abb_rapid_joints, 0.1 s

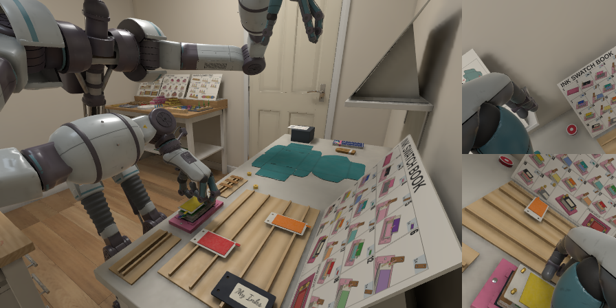R joints 76 40 -87 133 19 -94 87, 505 -32 41, -2 -2 -100, 100 1 -2, 27, tips 24 25 134, 25 91 135, 9 55 84. L joints 103 53 -46 118 68 -105 51, 660 240 496, 0 0 -100, -100 0 0, 119, tips 22 14 152, 30 -130 154, 6 -130 154. Torso joints 483. Base. Camera 906 -455 412, -51 78 -36, 84 54 -2
T_ROB_R: MoveAbsJ [75.6,40.1,-86.6,133.1,19.2,-94.4,87.5], vmax, fine, tool0;
T_ROB_R: g_MoveTo 26.8;
T_ROB_R: Set_thumb [24.1,25.4,133.8];
T_ROB_R: Set_index [24.6,90.6,135.4];
T_ROB_R: Set_middle [8.9,54.6,84.3];
T_ROB_L: MoveAbsJ [102.5,52.5,-45.6,117.6,67.8,-105.1,51.3], vmax, fine, tool0;
T_ROB_L: g_MoveTo 119.0;
T_ROB_L: Set_thumb [21.5,13.6,151.9];
T_ROB_L: Set_index [29.9,-129.7,153.6];
T_ROB_L: Set_middle [5.8,-130.2,154.5];
Set_torso [482.9];
Set_base [0.0,0.0,0.0];

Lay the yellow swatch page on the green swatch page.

T_ROB_R: MoveAbsJ [75.9,40.2,-87.6,132.7,18.6,-93.7,87.8], vmax, fine, tool0;
T_ROB_R: g_MoveTo 12.0;
T_ROB_R: Set_thumb [24.4,29.3,132.8];
T_ROB_R: Set_index [24.9,85.7,134.2];
T_ROB_R: Set_middle [8.9,54.6,84.2];
Set_base [0.1,0.1,0.0];
